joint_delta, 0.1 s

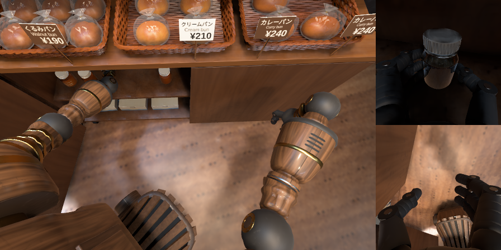R joints 53 -18 37 -11 -92 117, 692 -37 546, 0 0 -100, -23 -97 0, 60, tips 0 -40 145, 23 38 146, 0 38 146, -23 38 146. L joints 4 34 40 96 34 48, 457 790 421, 51 84 -21, 85 -52 0, 53, tips 0 37 145, 23 -33 146, 0 -34 147, -23 -33 146. Torso joints 469. Camera 311 55 1254, 19 21 -96, 74 -68 0

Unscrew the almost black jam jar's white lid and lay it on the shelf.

Rt500500500i500500500m500501500r500500500 L499500502502500498483t500463487i500517496m500519496r500518496
